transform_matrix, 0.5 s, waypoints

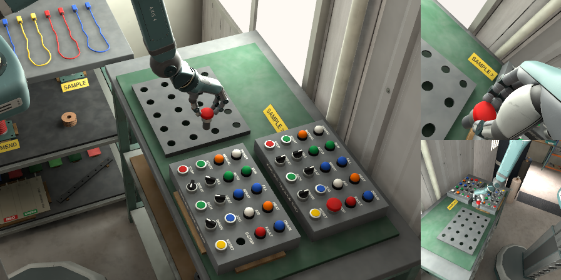R 581 -117 161, 0 0 -100, 97 -25 0, 30, tips 15 25 124, 21 69 125, 4 70 125. Camera -113 -1072 1276, 41 56 -72, 82 -58 2
matrix: 0.250 0.968 0.003 0.581 0.968 -0.250 0.002 -0.117 0.002 0.002 -1.000 0.161; gripper: 0.030; thumb: 0.015 0.025 0.124; index: 0.021 0.069 0.125; middle: 0.004 0.070 0.125

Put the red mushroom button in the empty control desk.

matrix: 0.576 0.818 0.001 0.509 0.818 -0.576 0.003 -0.301 0.003 -0.002 -1.000 0.160; gripper: 0.015; thumb: 0.016 0.032 0.123; index: 0.021 0.064 0.123; middle: 0.004 0.067 0.124
